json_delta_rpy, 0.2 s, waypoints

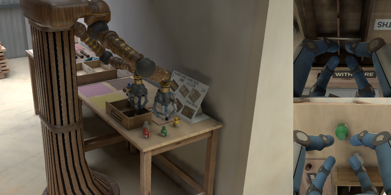R 449 -437 998, 0 0 -100, -71 71 0, 50, tips 0 -35 179, 35 0 179, 0 35 179, -35 0 179. L 412 -166 974, 0 0 -100, -70 71 0, 26, tips 0 23 179, 23 0 179, -1 -23 179, -23 0 179. Base. Camera -843 -2199 2045, 50 77 -39, 84 -54 1

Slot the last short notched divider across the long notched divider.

{"right": {"position": {"x": -1.0, "y": -0.5, "z": 0.7}, "rotation": {"roll": 0.1, "pitch": 0.1, "yaw": -0.5}, "thumb": {"thumb_x": 0.0, "thumb_y": 0.0, "thumb_z": 0.3}, "index": {"index_x": 0.4, "index_y": 0.0, "index_z": 0.1}, "middle": {"middle_x": 0.0, "middle_y": 0.4, "middle_z": 0.1}, "ring": {"ring_x": -0.4, "ring_y": 0.0, "ring_z": 0.1}}, "left": {"position": {"x": 16.3, "y": 25.2, "z": 10.0}, "rotation": {"roll": 0.2, "pitch": 0.1, "yaw": 0.0}, "grip": 0.12, "thumb": {"thumb_x": 0.0, "thumb_y": -1.0, "thumb_z": 0.0}, "index": {"index_x": -0.2, "index_y": 0.2, "index_z": 0.0}, "middle": {"middle_x": 1.0, "middle_y": 1.0, "middle_z": 0.0}, "ring": {"ring_x": 0.4, "ring_y": -0.3, "ring_z": -0.9}}, "base": {"forward": -0.2, "left": -0.4, "turn_left": 0.0}}
